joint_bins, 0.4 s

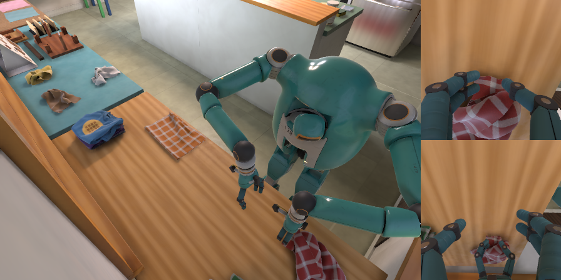R joints 81 38 -74 99 -95 71 70, 424 9 893, -1 27 -96, -100 -10 -2, 80, tips 0 -49 146, 12 48 147, -12 48 146. L joints 70 56 -77 108 -104 77 -106, 405 181 825, 0 0 -100, -99 -11 0, 34, tips 0 26 145, 12 -25 146, -12 -25 146. Torso joints 487. Base. Camera 868 252 1761, -46 -49 -74, -72 69 0

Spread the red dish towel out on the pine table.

128 128 128 128 128 128 128 162 128 128 128 128 128 128 128 128 128 120 135 124 125 124 119 104 44 128 126 128 128 131 127 128 130 128 128 128 128 128
